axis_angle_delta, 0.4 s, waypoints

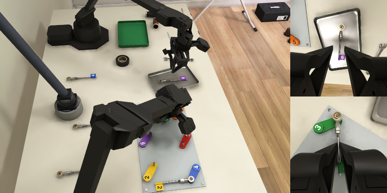R 329 -72 26, -30 38 -88, 80 60 -1, 5. L 421 106 83, -11 -3 -99, -1 100 -2, 24. Camera 204 -652 801, 9 65 -75, 99 -12 1

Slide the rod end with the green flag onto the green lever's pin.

right position: 0.0 0.0 -1.0; rotation: 0.32 -0.87 0.37 1.1; gripper: 0.0
left position: 0.0 0.0 0.0; rotation: 0.73 0.45 -0.51 0.8; gripper: 2.4
